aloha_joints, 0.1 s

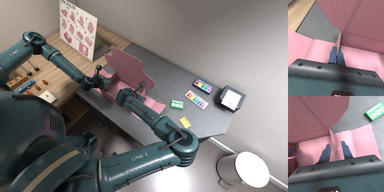R joints 83 39 -107 117 38 -69 92, 476 -119 912, 56 5 -83, 3 -100 -4, 35. L joints 78 32 -120 111 12 -71 112, 498 125 861, 76 1 -65, 2 -100 0, 2. Torso joints 438. Base. Camera 176 -366 1594, 40 30 -87, 59 -81 0
[1.364, 0.565, -2.089, 1.935, 0.210, -1.234, 1.956, 0.02, 1.443, 0.682, -1.876, 2.049, 0.671, -1.199, 1.613, 0.32, 0.438, 0.000, 0.000, 0.000]

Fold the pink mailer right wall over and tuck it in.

[1.330, 0.556, -2.104, 1.911, 0.152, -1.245, 1.991, 0.00, 1.507, 0.847, -1.835, 2.004, 1.042, -1.030, 1.315, 0.35, 0.437, 0.000, 0.000, 0.000]
